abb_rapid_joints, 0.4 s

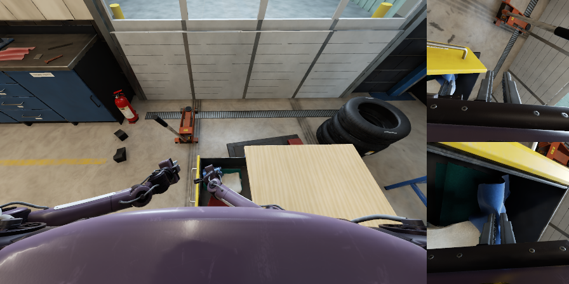R joints 10 -5 -51 45 22 -35 105, 444 10 731, 47 0 -88, 82 36 44, 7. L joints 13 57 -74 110 21 -44 -3, 421 197 914, 67 -6 -74, 70 37 61, 15. Torso joints 922. Base. Head 0 58. Camera 123 2 1618, 53 0 -85, 0 -100 0
T_ROB_R: MoveAbsJ [9.8,-5.3,-50.9,45.2,21.6,-35.1,104.7], vmax, fine, tool0;
T_ROB_R: g_MoveTo 7.0;
T_ROB_L: MoveAbsJ [13.1,57.4,-74.1,110.3,20.9,-44.4,-2.9], vmax, fine, tool0;
T_ROB_L: g_MoveTo 15.1;
Set_torso [921.5];
Set_base [0.0,0.0,0.0];
Set_head [0.1,57.9];

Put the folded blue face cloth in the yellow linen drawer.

T_ROB_R: MoveAbsJ [9.7,-5.1,-52.5,43.8,20.7,-34.6,107.7], vmax, fine, tool0;
T_ROB_R: g_MoveTo 4.9;
T_ROB_L: MoveAbsJ [13.2,57.3,-74.1,110.2,20.9,-44.4,-2.9], vmax, fine, tool0;
Set_base [0.0,-0.1,0.0];
